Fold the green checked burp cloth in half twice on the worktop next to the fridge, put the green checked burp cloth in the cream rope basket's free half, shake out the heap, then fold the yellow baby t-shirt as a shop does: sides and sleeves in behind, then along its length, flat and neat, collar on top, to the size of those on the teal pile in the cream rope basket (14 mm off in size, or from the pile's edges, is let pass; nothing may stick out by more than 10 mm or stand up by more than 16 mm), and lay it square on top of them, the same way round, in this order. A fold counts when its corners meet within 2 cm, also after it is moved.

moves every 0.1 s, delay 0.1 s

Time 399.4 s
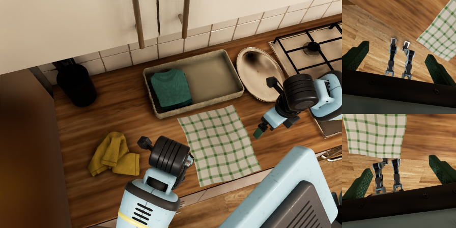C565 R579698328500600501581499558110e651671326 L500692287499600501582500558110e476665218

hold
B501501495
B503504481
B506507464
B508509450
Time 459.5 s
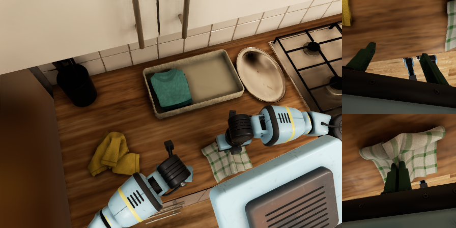C565 R553745323500600500597500524002e631693323 L505733298503598518600499492087e445690238

L523511500507511499504
L523511500508511497500
L523510500508511496505
L523511499508511497500
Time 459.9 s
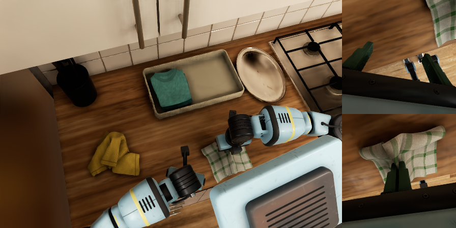C565 R553745323500600500597500524002e631693323 L514738298507596527597500476096e446691240

L524511500508511497504
L525511500508511496500
L524511499509510496503
L522511499508509496500e501505505
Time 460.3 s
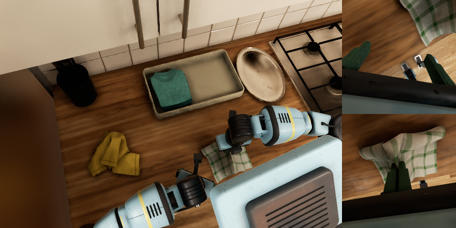C565 R553745323500600500597500524002e631693324 L526743297518591537591499458105e446695243

L519509499506508497500e502504506
L514507499505507498500
L510505499503505498500
L505502499
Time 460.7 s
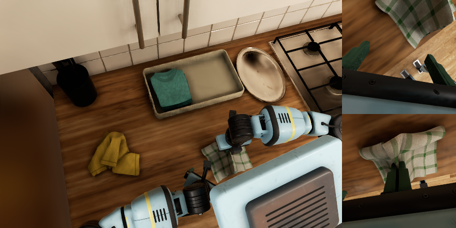C565 R553745323500600500597500524002e631693324 L534747297527586544585500447108e447697246

L502500500501500500500
hold
hold
R500501500500500500510
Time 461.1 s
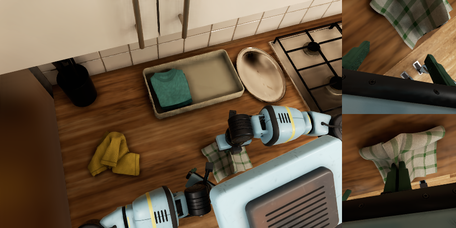C565 R553745323500600500597500524002e631693324 L536748297529585544584500446108e447698246

R501502500500500500518
R501503500
R501503500500500500516
R500504500
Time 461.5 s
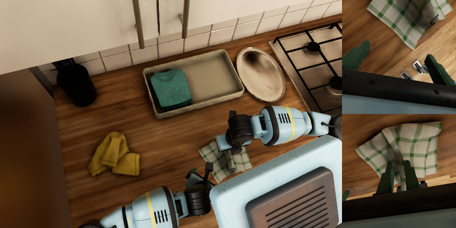C565 R553745323500600500597500524020e631694324 L536748297529585544584500446108e447698246

R500504500500500500516
R501504500
R501504500500500500511
R500504500
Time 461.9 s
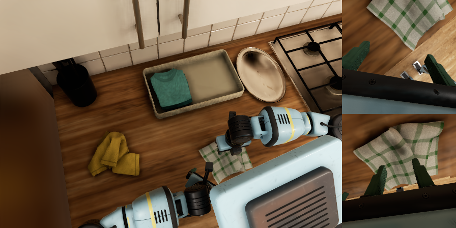C565 R554747323500600500597500524050e631695324 L536748297529585544584500446108e447698246

R500504500e499497499
Re500496499
hold
hold
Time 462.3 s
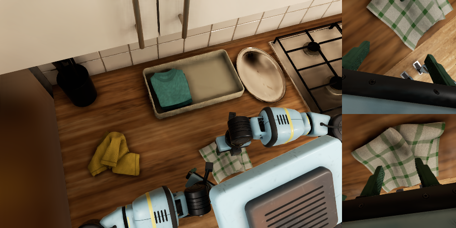C565 R554749323500600500597500524060e631694324 L536748297529585544584500446108e447698246

hold
R504498501499498506496
R508495502497496511493
R510495503496496513500
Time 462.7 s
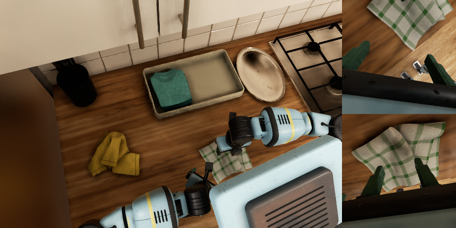C565 R554748323497600499597503525056e634695324 L535748297529585544584500446108e447698246

R509496503495496514496
R508497503495496514500
R507498502496496514497
R507498501496497513500
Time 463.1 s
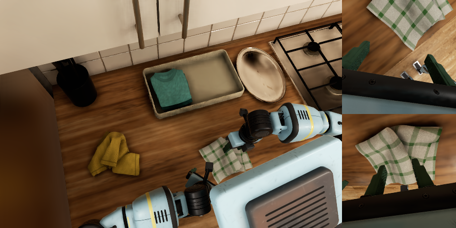C565 R558746324476597492592525530049e648701325 L536748297529585544584500446108e447698246

R507499502496497513497
R506500502495496513500
R506500501494496513500
R505501501494497513500
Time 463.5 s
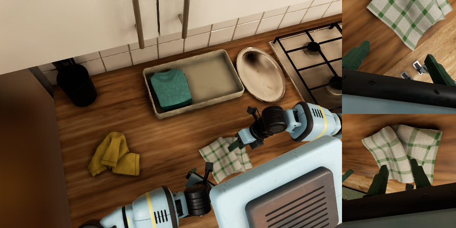C565 R561746325458589484583545532043e660708324 L536748297529585544584500446108e447698246

R505503501494497513495
R505505501494497513500
R505505501495497513500e519517492
R504506501494497514500
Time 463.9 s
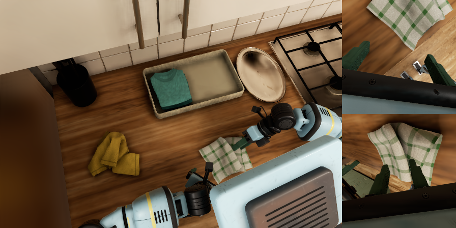C565 R564747325443577474571563531038e669717321 L536748297529585544584500446108e447698246

R503507501494497513500
R502508501497498507500
R500506499499499502497
R498507498
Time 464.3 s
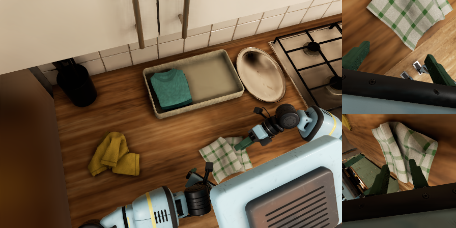C565 R565749326432565466558576529038e675725318 L536748297529585544584500446108e447698246

R497509498
R496508498
R495505497
R494502496
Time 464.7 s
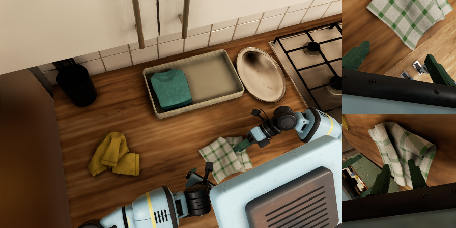C565 R564753325432564465558576529035e674726318 L536748297529585544584500446108e447698246

R493501496
R492501497
R492502496
R491502496
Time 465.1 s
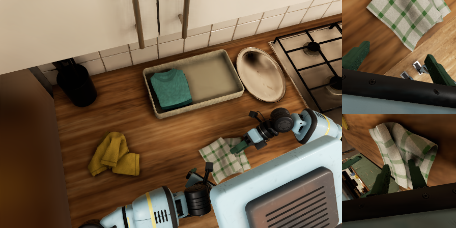C565 R561753323432564465558576529035e672727319 L536748297529585544584500446108e447698246

R491502496
R492502496
R492502495
R492502496
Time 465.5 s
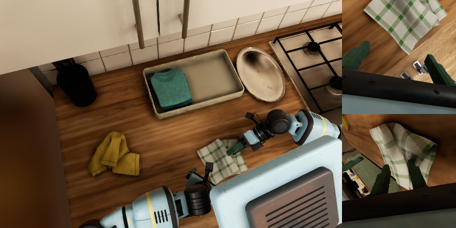C565 R558753322432564466558576529035e669727320 L536748297529585544584500446108e447698246

R493502497
R495502498
R497502498
R498502498
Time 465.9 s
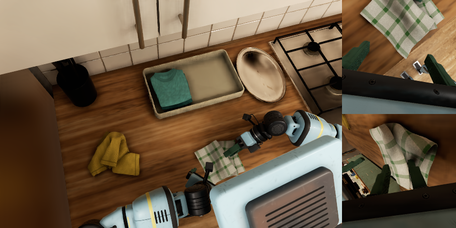C565 R555753320432564465558576529035e667727321 L536748297529585544584500446108e447698246

hold
hold
hold
L499501504499500500485
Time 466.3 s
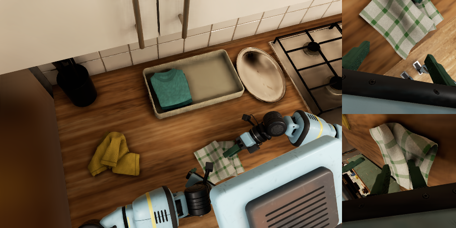C565 R554753320432564466557577529035e667727321 L536748297529585544584500446108e447698246

L498502507499501501460
L497503510498501501460
L496504512497500502460
L497505513497500502460
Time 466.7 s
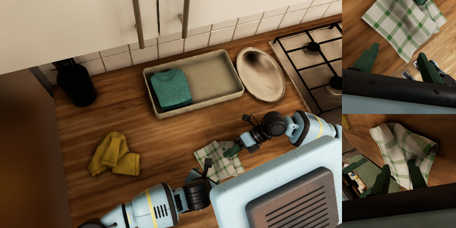C565 R554753320432564466557577529035e667727321 L535748300528586543584500445075e447698247

L498504513498500501460
L497504514499500501468
L497505515499500501476
L498505516
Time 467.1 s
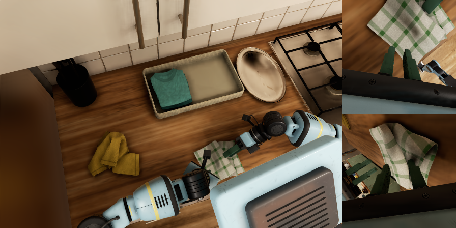C565 R554753320432564466557577529035e667727321 L533750306526588540583500445010e449699250

L499505515500500500494
L500506512e505499506
L500507508500500500500e503499504
Re500497500 L500508505e503504502
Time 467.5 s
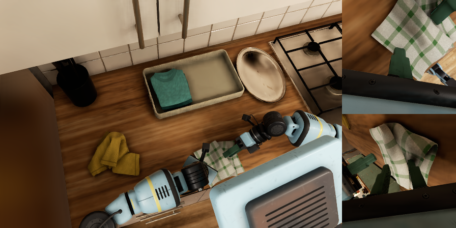C565 R554753320432564466557577529035e667727321 L533753312526588539583500445000e451700253

L500510502
L501509501
L501507500
L500503500
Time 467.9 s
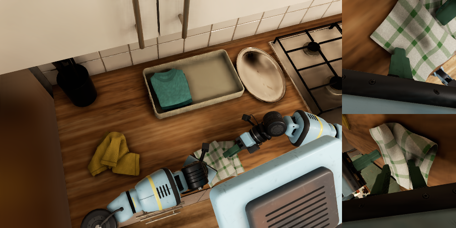C565 R554753320432564465557577529035e667726321 L533757313526588539583500445000e451702255

hold
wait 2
L500501500
L500502500
L500503500
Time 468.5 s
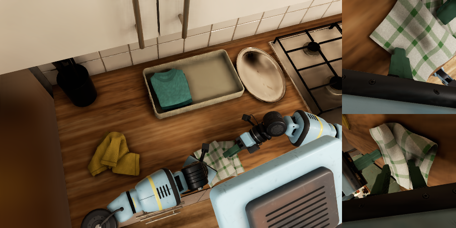C565 R554753320432564466557577529035e667726321 L533757313526588539583500445000e451703255

L500503500
L500503500
L500504500
hold
hold
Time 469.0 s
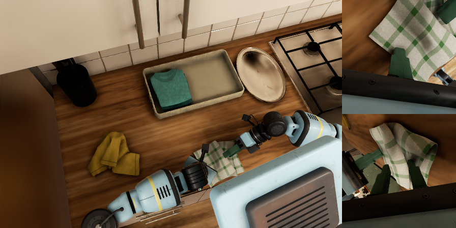C565 R554753320432564466557577529035e667726321 L533758313526588540583500445000e451703255

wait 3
R500501500 L500503500
hold
hold
R501501501
R504501501
R508501502
R511501503
R512501503
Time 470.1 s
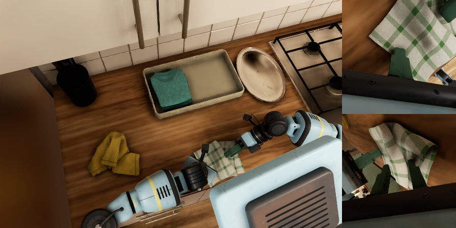C565 R556753320432564465557577529035e668726320 L533758313526588540583500445000e451703255

R512501503
R512501503
R512501503
R512501503
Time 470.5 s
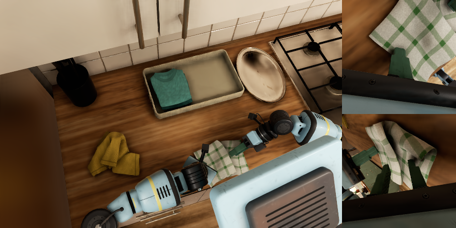C565 R561753322432564465557577529035e673727319 L533758313526588540583500445000e451703255

R513501504
R513501503
R512501503
R512501503
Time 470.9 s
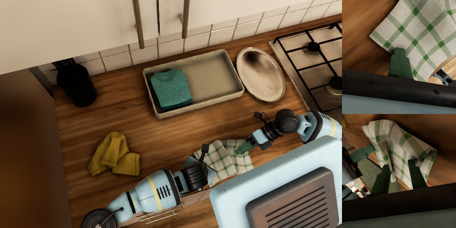C565 R567753323432564465557577529035e677727317 L533758313526588540583500445000e451703255

R512501503
R512501503
R512501503
R512501504
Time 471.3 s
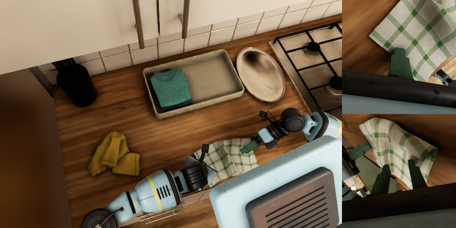C565 R572753324432564465557577529035e681727314 L533758313526588540583500445000e451703255

R512501504
R511501503
R510501503
R508501502
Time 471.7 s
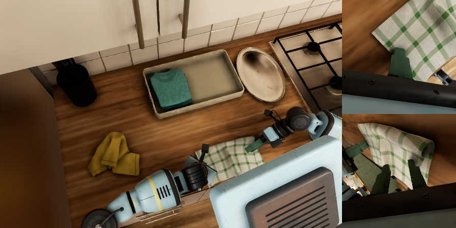C565 R577753325432564466557576529035e684727312 L533758313526588540583500445000e451703255

R506501502
R504501502
hold
hold
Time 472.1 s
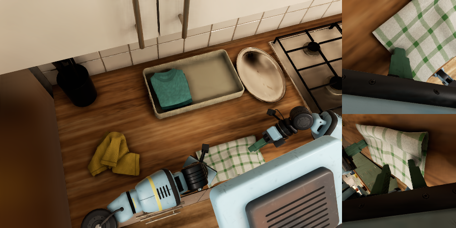C565 R579753326432564465557577529035e686727311 L533758313526588540583500445000e451703255

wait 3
R501501501
R502501502
R503501503
R503501503
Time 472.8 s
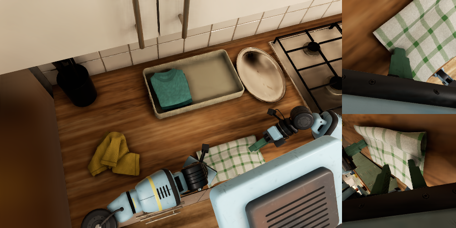C565 R580753326432564465557577529035e686727311 L533758313526588540583500445000e451703255

R503501504
R504501505
R504501504
R504501504
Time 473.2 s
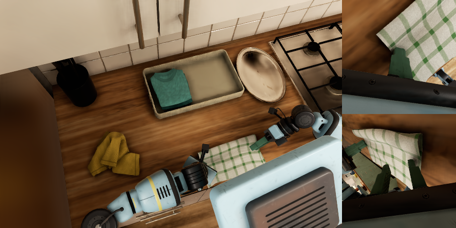C565 R581753328432564465557577529035e687727310 L533758313526588540583500445000e451703255

R503501503
R502501503 L499503501
hold
R501501502
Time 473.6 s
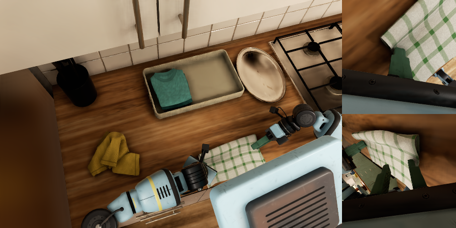C565 R583753328432564465557577529035e687727310 L533758313526588539583500445000e451703255

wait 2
L499504500
R501496501501501498503 L499499499
R501488501503502496500 L498491497
R500482500504503492508 L498484495500500501510
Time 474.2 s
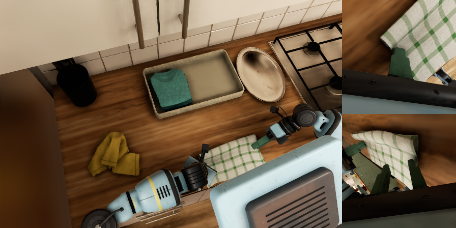C565 R583753329432565466558576529037e688726310 L533758313526588539583500445000e451703254

R500483499505503489500 L498482492500499500509
R497487498506503487510 L499485491500499500517
R492490495506503486500 L499489492
R488493493506502486510 L499492491501499499527
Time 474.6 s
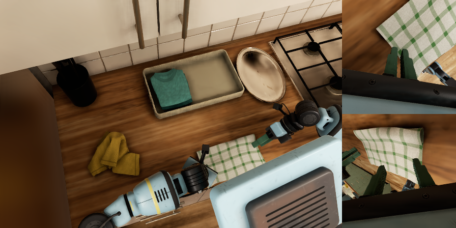C565 R583746328442577474570564531055e685719313 L533751310525588540584500446009e450700252

R484496492506502486500 L500494491
R482497491506502486509 L501495491501500499514
R482498491505502486500e466479514 L501497491501500500500
R483500491505503486508 L502498491501499500520
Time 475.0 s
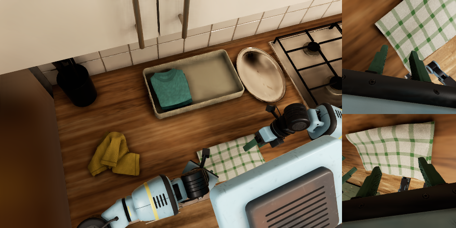C565 R576744325459590484583544534075e673712319 L533748306526587541584500446049e449699249

R484501491505504486500 L503499490501498499500
R484502491505504486509 L504500491502498499525
R483504491505504486500 L504501491502498499500e501497499
R483504492504504487506 L505502491501498499520e501496500
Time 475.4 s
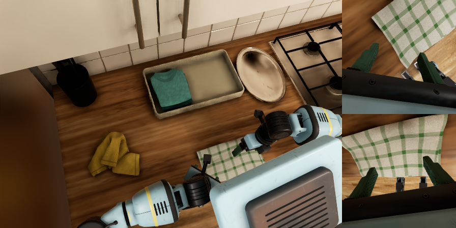C565 R569744321479597493592523531092e657704324 L534747302526586544586501448083e448698248

R485504492503504488500 L505502492501498499500
R488504493503503490500 L504502493501499499508
R491503495503502493500 L503502495500499500500
R495503497501501496500 L502501497500499500500
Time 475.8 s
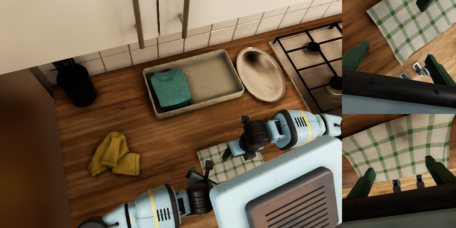C565 R562746318497600499596504526098e641699325 L536748298526585546587500451110e448698248

R498501499
R500500500500500500503 L500500500
hold
hold
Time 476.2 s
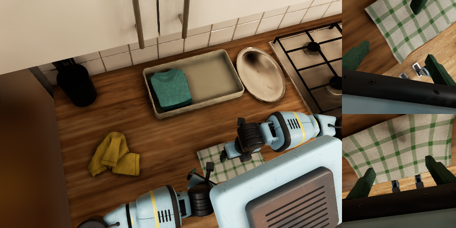C565 R561747317500600500597500525101e638698325 L536748297525585546587500451110e448698249

hold
hold
R499505499
R498510498
R497516497
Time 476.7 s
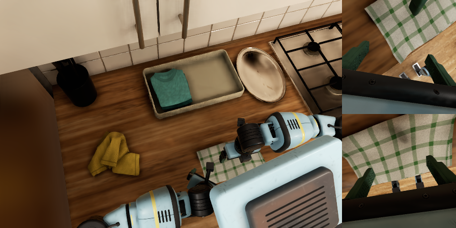C565 R561748316500600500597500525101e638698325 L536748297525585546587500451110e448698249

R498519498
R499518499
R499515500e500506501
R500512500e499502500
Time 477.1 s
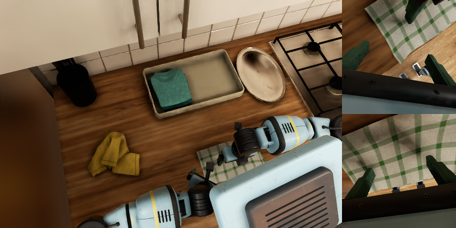C565 R560756316500600500597500525101e637702326 L536748297525585546587500451110e448698249

R500508500
R500504500
hold
hold
